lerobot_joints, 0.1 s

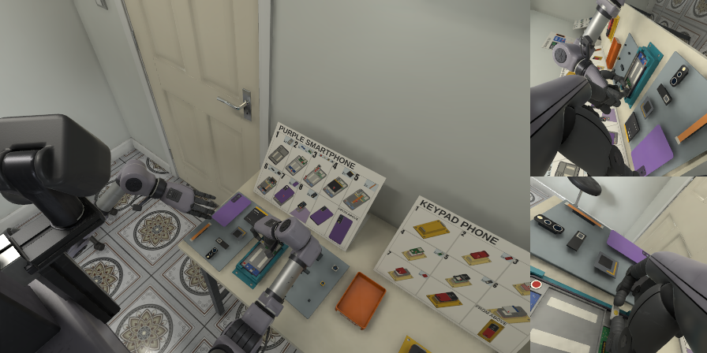R joints 34 -4 72 -145 95 109, 556 -26 37, 0 4 -100, 18 98 4, 5, tips 15 32 108, 22 59 110, 5 44 64, -12 42 57, -28 39 52. L joints 12 33 117 -114 78 108, 469 190 143, 57 -1 -82, -10 99 -8, 96, tips 15 12 123, 26 -105 124, 5 -106 125, -16 -106 122, -40 -102 103. Torso joints 379. Base. Camera 142 -369 1021, 50 41 -76, 64 -77 1
{"right_j1.pos": 34.2, "right_j2.pos": -4.1, "right_j3.pos": 71.7, "right_j4.pos": -144.8, "right_j5.pos": 95.2, "right_j6.pos": 109.3, "right_grip.pos": 5, "right_thumb_x.pos": 15.1, "right_thumb_y.pos": 31.9, "right_thumb_z.pos": 108.2, "right_index_x.pos": 21.9, "right_index_y.pos": 58.6, "right_index_z.pos": 109.6, "right_middle_x.pos": 5.0, "right_middle_y.pos": 44.5, "right_middle_z.pos": 64.3, "right_ring_x.pos": -11.7, "right_ring_y.pos": 41.9, "right_ring_z.pos": 57.3, "right_little_x.pos": -27.6, "right_little_y.pos": 39.4, "right_little_z.pos": 51.8, "left_j1.pos": 12.2, "left_j2.pos": 32.7, "left_j3.pos": 117.4, "left_j4.pos": -114.5, "left_j5.pos": 77.8, "left_j6.pos": 108.0, "left_grip.pos": 100, "left_thumb_x.pos": 15.1, "left_thumb_y.pos": 12.0, "left_thumb_z.pos": 123.1, "left_index_x.pos": 25.9, "left_index_y.pos": -105.5, "left_index_z.pos": 124.4, "left_middle_x.pos": 5.0, "left_middle_y.pos": -106.2, "left_middle_z.pos": 125.3, "left_ring_x.pos": -16.1, "left_ring_y.pos": -106.4, "left_ring_z.pos": 121.7, "left_little_x.pos": -39.7, "left_little_y.pos": -102.1, "left_little_z.pos": 103.2, "t1.pos": 379.1, "forward.pos": 0.0, "left.pos": 0.0, "turn_left.pos": 0.0}

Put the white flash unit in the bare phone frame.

{"right_j1.pos": 33.6, "right_j2.pos": -4.1, "right_j3.pos": 71.4, "right_j4.pos": -144.7, "right_j5.pos": 94.5, "right_j6.pos": 107.8, "right_grip.pos": 0, "right_thumb_x.pos": 15.6, "right_thumb_y.pos": 35.8, "right_thumb_z.pos": 106.4, "right_index_x.pos": 22.0, "right_index_y.pos": 55.0, "right_index_z.pos": 108.1, "right_middle_x.pos": 5.0, "right_middle_y.pos": 44.7, "right_middle_z.pos": 64.9, "right_ring_x.pos": -11.5, "right_ring_y.pos": 41.9, "right_ring_z.pos": 57.2, "right_little_x.pos": -27.3, "right_little_y.pos": 39.1, "right_little_z.pos": 52.0, "left_j1.pos": 12.1, "left_j2.pos": 32.8, "left_j3.pos": 117.5, "left_j4.pos": -114.4, "left_j5.pos": 77.8, "left_j6.pos": 108.0, "left_grip.pos": 100, "left_thumb_x.pos": 15.0, "left_thumb_y.pos": 11.9, "left_thumb_z.pos": 123.1, "left_index_x.pos": 25.9, "left_index_y.pos": -105.4, "left_index_z.pos": 124.4, "left_middle_x.pos": 5.0, "left_middle_y.pos": -106.2, "left_middle_z.pos": 125.3, "left_ring_x.pos": -16.1, "left_ring_y.pos": -106.4, "left_ring_z.pos": 121.7, "left_little_x.pos": -39.7, "left_little_y.pos": -102.0, "left_little_z.pos": 103.2, "t1.pos": 379.1, "forward.pos": 0.0, "left.pos": -0.1, "turn_left.pos": 0.0}
